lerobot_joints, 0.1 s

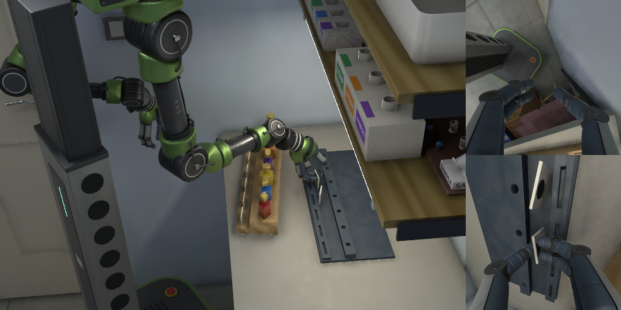R joints -11 -2 83 -48 -39 -119, 560 -206 843, 29 -12 -95, -88 37 -31, 0, tips 0 -17 146, 12 -1 141, -12 -1 140. L joints -27 -48 127 -38 -61 -110, 212 219 897, 0 -1 -100, 87 50 0, 31, tips 0 25 146, 12 -23 147, -12 -24 147. Torso joints 756. Base. Camera -478 -1453 2108, 41 70 -59, 84 -54 -5
{"right_j1.pos": -10.7, "right_j2.pos": -1.7, "right_j3.pos": 83.1, "right_j4.pos": -48.5, "right_j5.pos": -38.8, "right_j6.pos": -119.2, "right_grip.pos": 0, "right_thumb_x.pos": 0.0, "right_thumb_y.pos": -16.9, "right_thumb_z.pos": 145.8, "right_index_x.pos": 11.5, "right_index_y.pos": -0.9, "right_index_z.pos": 140.7, "right_middle_x.pos": -11.5, "right_middle_y.pos": -0.9, "right_middle_z.pos": 140.3, "left_j1.pos": -27.1, "left_j2.pos": -47.5, "left_j3.pos": 127.5, "left_j4.pos": -37.6, "left_j5.pos": -61.1, "left_j6.pos": -109.9, "left_grip.pos": 25, "left_thumb_x.pos": 0.0, "left_thumb_y.pos": 24.8, "left_thumb_z.pos": 145.6, "left_index_x.pos": 11.5, "left_index_y.pos": -23.4, "left_index_z.pos": 146.8, "left_middle_x.pos": -11.5, "left_middle_y.pos": -23.9, "left_middle_z.pos": 146.7, "t1.pos": 756.2, "forward.pos": 0.0, "left.pos": 0.0, "turn_left.pos": 0.0}

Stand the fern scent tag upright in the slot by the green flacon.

{"right_j1.pos": -10.8, "right_j2.pos": -2.5, "right_j3.pos": 87.1, "right_j4.pos": -45.7, "right_j5.pos": -41.0, "right_j6.pos": -122.8, "right_grip.pos": 0, "right_thumb_x.pos": 0.0, "right_thumb_y.pos": -8.9, "right_thumb_z.pos": 143.0, "right_index_x.pos": 11.5, "right_index_y.pos": -8.3, "right_index_z.pos": 136.3, "right_middle_x.pos": -11.5, "right_middle_y.pos": -7.7, "right_middle_z.pos": 136.3, "left_j1.pos": -27.1, "left_j2.pos": -47.6, "left_j3.pos": 127.5, "left_j4.pos": -37.6, "left_j5.pos": -61.1, "left_j6.pos": -109.8, "left_grip.pos": 25, "left_thumb_x.pos": 0.0, "left_thumb_y.pos": 24.7, "left_thumb_z.pos": 145.7, "left_index_x.pos": 11.5, "left_index_y.pos": -23.0, "left_index_z.pos": 146.9, "left_middle_x.pos": -11.5, "left_middle_y.pos": -24.0, "left_middle_z.pos": 146.6, "t1.pos": 756.3, "forward.pos": 0.1, "left.pos": 0.1, "turn_left.pos": 0.0}
